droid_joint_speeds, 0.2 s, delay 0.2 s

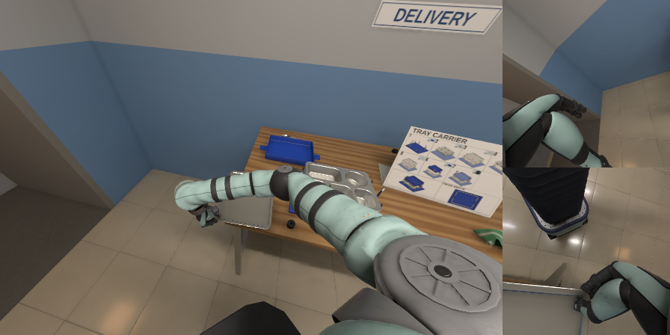R joints 71 24 -78 75 95 -104 -5, 486 -106 21, 20 -74 -64, -16 62 -77, 1, tips 13 33 103, 18 46 105, 5 46 105. L joints 0 142 21 101 142 -64 46, 466 313 469, 0 0 -100, -100 0 0, 81, tips 13 10 103, 18 -89 104, 3 -90 105. Torso joints 260. Base. Head -27 37. Camera 127 -38 613, 64 -36 -68, -45 -89 5

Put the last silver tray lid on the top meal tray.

[0.01, 0.01, 0.00, 0.02, 0.02, -0.02, 0.02, 1.00, 0.000, 0.000, 0.000, 0.000, 0.000, 0.000, 0.000, 0.000, 0.000, 0.00, 0.00, 0.00, 0.00, 0.00, 0.00, 0.00, 0.00, 0.000, 0.000, 0.000, 0.000, 0.000, 0.000, 0.000, 0.000, 0.000, 0.000, 0.000, 0.000, 0.00, 0.00, 0.00]
